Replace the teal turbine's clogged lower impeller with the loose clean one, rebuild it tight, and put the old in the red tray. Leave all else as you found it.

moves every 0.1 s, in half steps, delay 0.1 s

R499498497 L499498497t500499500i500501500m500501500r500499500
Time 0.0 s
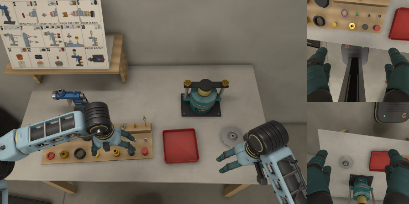C559 R559688303500600500400500491112t519434631i519566631m481566631r481434631e579666237 L455689320500600500600500509112t519566631i519434631m481434631r481566631e383645295

L492490497500508500500t500488500i500512500m500512500r500488500
L484476497500522500500
L463450498500550500500t500489500i500511500m500511500r500489500
L439418499500580500500t500496500i500506501m500506501r500494501e462466481
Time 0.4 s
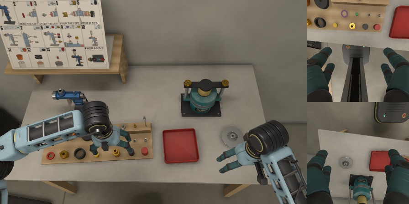C559 R559688303500600500400500491112t519434631i519566631m481566631r481434631e579666237 L453686320500600500600500500093t519554631i519445631m481445631r481555631e382644295

L414404499500606500500t500480500i500530500m500530500r500470500e443448469
L393406498500622500500t500494501i500509501m500509501r500491501e428442457
L381428497500632500500t500479498i500532496m500532496r500468496e416450449
L374456498500634500500t500508499i500488498m500488498r500512498e411476452
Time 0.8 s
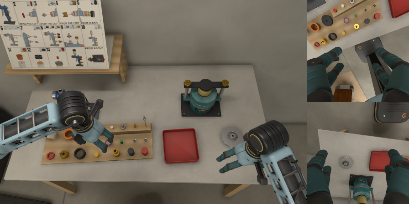C559 R559688303500600500400500491112t519434631i519566631m481566631r481434631e579666237 L439673321500600500583500444062t519541632i519463633m481463633r481537633e371637289

L370480497500636500500t500509499e409490449
L370492499499636502500e411508450
L376498499499634502500e420506448
L387500498499632502500t500502500e432510452
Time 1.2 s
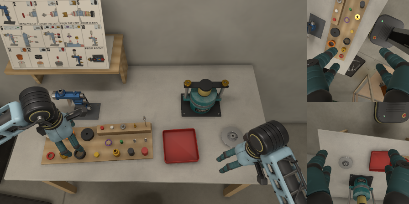C559 R559688303500600500400500491112t519434631i519566631m481566631r481434631e579666237 L419670321501600501525500403082t519550631i519451631m481451631r481549631e357636282

L408500497499614502500
L432500496499590502500
L454500498499560502500
hold
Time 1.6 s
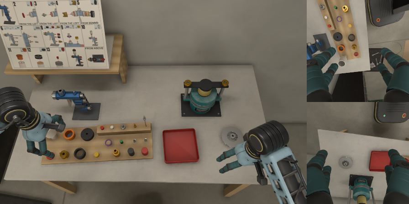C559 R559688303500600500400500491112t519434631i519566631m481566631r481434631e579666237 L408670321500600500476500403084t519551631i519450631m481450631r481550631e350638277

hold
hold
L499500497500502500500
hold
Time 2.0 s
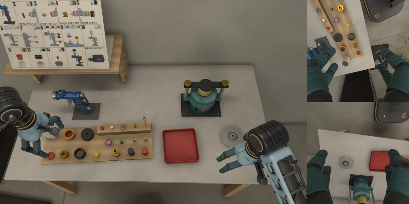C559 R559688303500600500400500491112t519434631i519566631m481566631r481434631e579666237 L406670322500600500466500406084t519551631i519450631m481450631r481550631e349639276

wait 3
R497500497500504500500
R496502499501508503500
R496504499500516506500
R494508500501524509500e499514497
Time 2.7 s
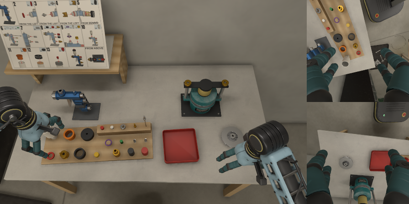C559 R559688303499600500400499494112t519434631i519566631m481566631r481434631e579666236 L406670322500600500466500406084t519551631i519450631m481450631r481550631e349639276

R492512499500532513500e498522499
R489514501499538516500e497528501
R484518503498546520500e496530505
R481520506495552522500e496536507
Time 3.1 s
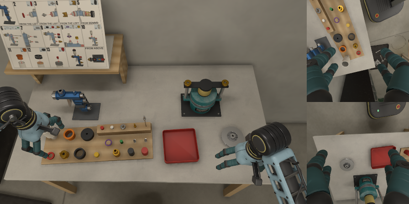C559 R558690303491600501401491513112t519434631i519566631m481566631r481434631e579670236 L406670322500600500466500406084t519551631i519450631m481450631r481550631e349639276

R473522510494556525500e494538511
R466524514491560528500e492546512
R458524518487564532500e490550518
R448524523484566535500e487552525
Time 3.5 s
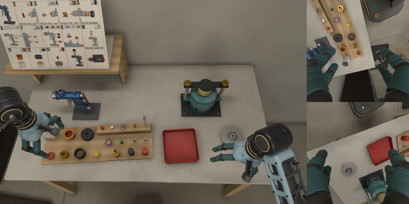C559 R553694305477597502412479543112t519434631i519566631m481566631r481434631e578676238 L406670322500600500466500406084t519551631i519450631m481450631r481550631e349639276

R436522529479568537500e484554535
R424518534473568537500e481556544
R412512538468566538500e477554556
R400504541463562536500e474550567
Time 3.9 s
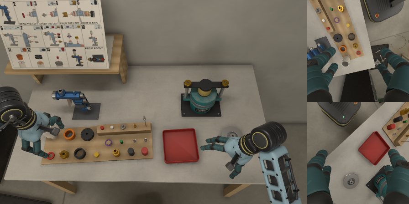C559 R542697311459591501439471574112t519434631i519566631m481566631r481434631e576684244 L406670322500600500466500406084t519551631i519450631m481450631r481550631e349639276

R389496543460558533500e470544577
R378486544455554529500e465536587
R368476543450552524500e462526595
R363466539448548518500e458512602
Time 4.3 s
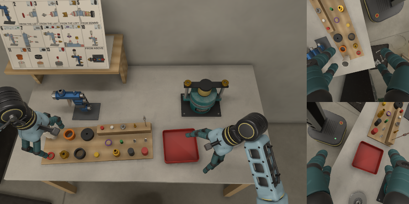C559 R525696318444583496468483593112t519434631i519566631m481566631r481434631e571690257 L406670322500600500466500406084t519551631i519450631m481450631r481550631e349639276

R359458531446546510500
R360452523447542501500e454482607
R362448516446542491500e452466606
R367446507449542483500e454450601
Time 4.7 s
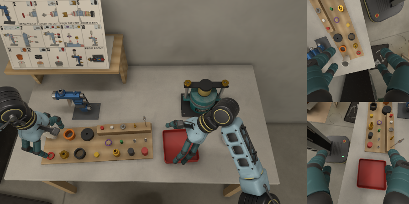C559 R506691323439579487489508599112t519434631i519566631m481566631r481434631e566690269 L406670322500600500466500406084t519551631i519450631m481450631r481550631e349639276

R375448501452544474500e453434596
R386450494456548467500e455422586
R400454490461552460500e456410576
R415460489467556453500e460400563
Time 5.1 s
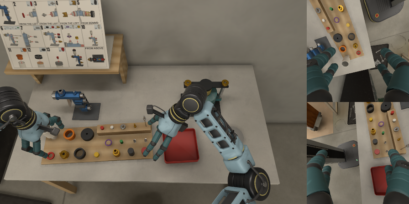C559 R487683323447582479514533593112t519434631i519566631m481566631r481434631e559681285 L406670322500600500466500406084t519551631i519450631m481450631r481550631e349639276

R430464489472560451500e459392554
R447470493479566449500e464390539 Le501504503
R461474498485570449500e465390529
R476478503491572451500e470390515
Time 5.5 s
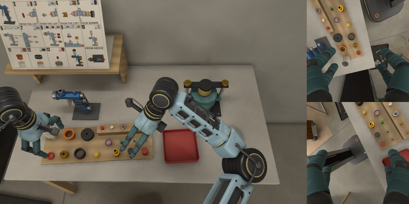C559 R476678323465592480556537574112t519434631i519566631m481566631r481434631e552661295 L406670322500600500466500406084t519551631i519450631m481450631r481550631e349639276

R487478506497572453500e475396504
R499480510502572456500e476400496
R508478513504570461500e480408489
R514478515507568466500e482414484
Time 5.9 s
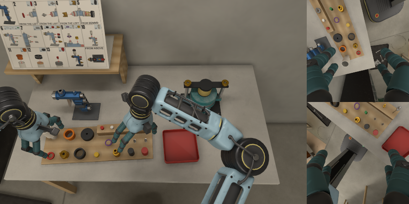C559 R475675324481597487584523550112t519434631i519566631m481566631r481434631e549649296 L406670322500600500466500406084t519551631i519450631m481450631r481550631e349639276

R520478515509564472500e485424480
R521480513510556476500e488434479
R521482513511550480500e490446480
R520482511509540484500e491456482
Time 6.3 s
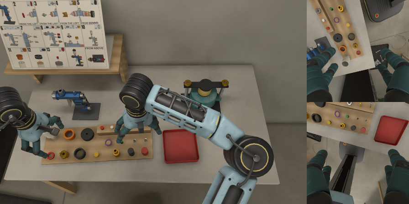C559 R478673327493600495598508519112t519434631i519566631m481566631r481434631e547637293 L406670322500600500466500406084t519551631i519450631m481450631r481550631e349639276

R516486509508532488500e492466487
R513488506505522491500e492476491
R508494503504514495500
R504496499
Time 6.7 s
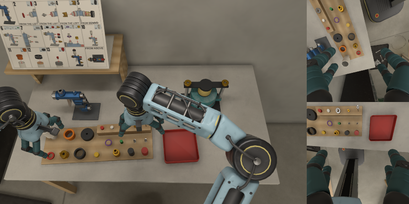C559 R481670329499600500600501502112t519434631i519566631m481566631r481434631e546630290 L406670322500600500466500406084t519551631i519450631m481450631r481550631e349639276

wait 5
R501498496
hold
hold
B501498500
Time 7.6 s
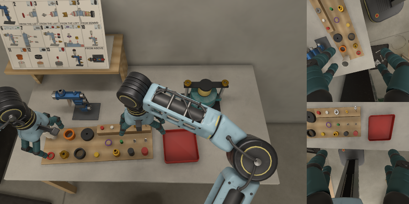C559 R481670328500600500600500500112t519434631i519566631m481566631r481434631e546630290 L406670322500600500466500406084t519551631i519450631m481450631r481550631e349639276

B503492498
B506482496
B510472494
B514462493
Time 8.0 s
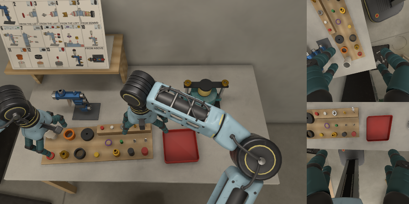C559 R487670331500600500600500500112t519434631i519566631m481566631r481434631e553630292 L412670324501600500465500406084t519551631i519450631m481450631r481550631e356639280

B517454491
B519447490
B520442488
R499498496 B522438487
